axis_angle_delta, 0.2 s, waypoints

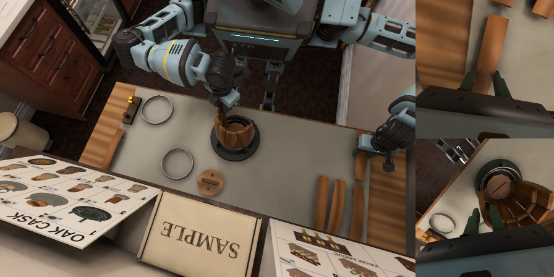R 423 -54 219, -1 -2 -100, 50 87 -2, 24. L 416 480 41, 0 1 -100, -1 -100 -1, 37. Base. Camera 790 72 929, -31 -19 -93, -27 96 -11

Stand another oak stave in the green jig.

right position: -0.2 1.2 4.8; rotation: 0.06 0.19 -0.98 10.2
left position: 0.1 -2.2 7.1; rotation: -0.44 -0.52 -0.73 7.9; gripper: 2.7
base: -0.1 0.0 0.0
